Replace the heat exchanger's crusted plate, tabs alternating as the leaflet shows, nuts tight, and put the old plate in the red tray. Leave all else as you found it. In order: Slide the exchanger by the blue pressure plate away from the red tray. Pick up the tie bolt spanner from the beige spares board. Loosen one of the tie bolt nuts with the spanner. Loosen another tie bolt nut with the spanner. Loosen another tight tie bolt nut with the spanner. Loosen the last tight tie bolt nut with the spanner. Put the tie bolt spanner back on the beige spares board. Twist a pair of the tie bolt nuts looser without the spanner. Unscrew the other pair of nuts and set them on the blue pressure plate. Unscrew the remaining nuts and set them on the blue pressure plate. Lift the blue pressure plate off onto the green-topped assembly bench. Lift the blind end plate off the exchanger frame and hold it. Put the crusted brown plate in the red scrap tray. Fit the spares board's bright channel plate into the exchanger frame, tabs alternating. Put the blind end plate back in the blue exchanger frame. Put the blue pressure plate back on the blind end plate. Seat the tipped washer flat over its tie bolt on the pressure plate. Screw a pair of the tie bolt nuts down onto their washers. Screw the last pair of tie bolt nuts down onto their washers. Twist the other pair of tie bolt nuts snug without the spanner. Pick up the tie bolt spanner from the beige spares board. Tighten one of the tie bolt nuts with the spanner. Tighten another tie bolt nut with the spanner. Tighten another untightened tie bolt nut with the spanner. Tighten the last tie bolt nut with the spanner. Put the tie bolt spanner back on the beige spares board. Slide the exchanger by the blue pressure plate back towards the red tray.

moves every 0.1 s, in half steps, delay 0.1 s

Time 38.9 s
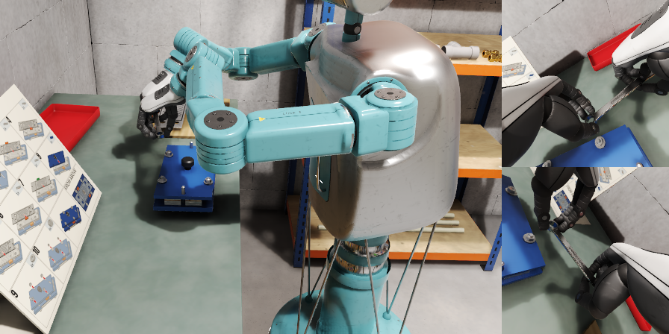C529 R443636544500600500416500446000t517539606i519551607m507544568e495616617 L449629516497598521599499517016t515470625i524440625m506439625e492594440

B514510513
hold
hold
hold
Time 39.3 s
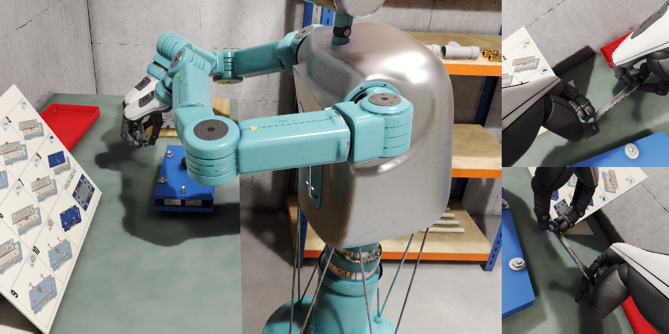C529 R440635538500600500417500444000t517539606i519551607m507544568e490616612 L446628511497598520598499519016t515470625i524440625m506439625e491594435

hold
hold
hold
hold
R504504507500488500500t500502499i500497499 L517508511503488503500
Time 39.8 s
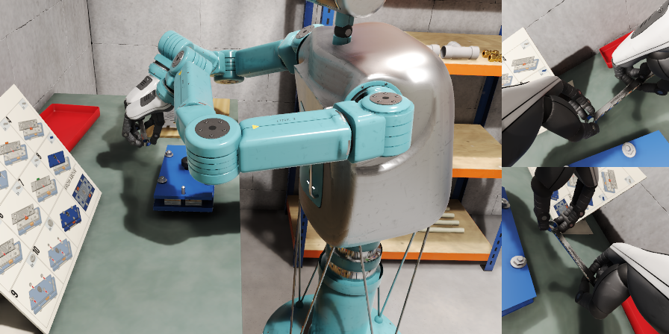C529 R440636538500600500417500444000t517539606i519551607m507544568e490616612 L446629511497598520598499519016t515470625i524440625m506439625e491594436

R508510515500478500500 L532514522506478503500
R511512521500472500500 L542518531506472503500
R512510519500472500500t501502500 L541518530506472503500
R515510517500472500500i501498499 L540518527506472503500e496502543
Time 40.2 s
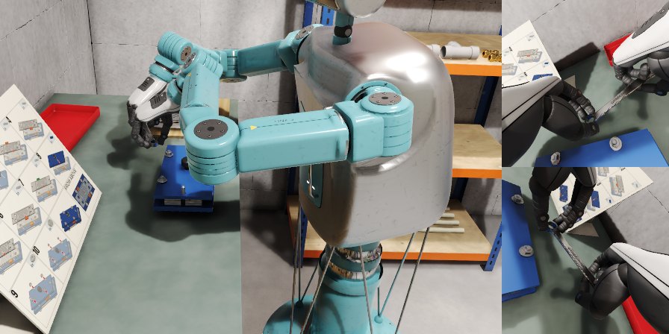C529 R441637541500600500427500432000t517539606i519551608m507544568e494616616 L453631515491597523594500534016t515470625i524440625m506439625e490598442

R515510514500474500500 L539516526506474503500e494488541
R509506511500482500500t500501499 L525510518503482503500e495488528
hold
Ri500499499
